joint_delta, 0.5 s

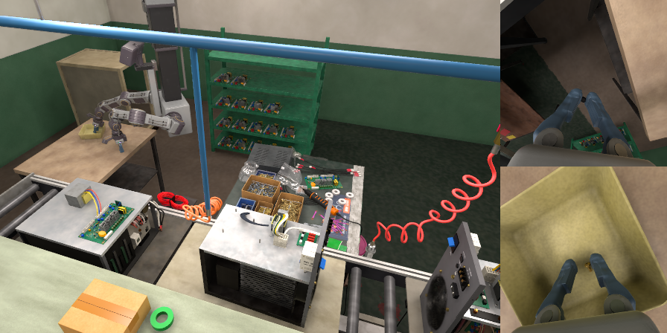R joints 90 26 -22 33 -22 -29 22, 537 -510 27, 36 -20 -91, -48 -88 0, 20. L joints 125 21 63 103 69 -29 -5, 380 120 186, 0 0 -100, 9 -100 0, 5. Torso joints 417. Base. Camera 342 2003 1323, -33 -73 -59, -91 41 1

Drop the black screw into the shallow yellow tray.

R567490470563483487496500 L500500500500500500500495
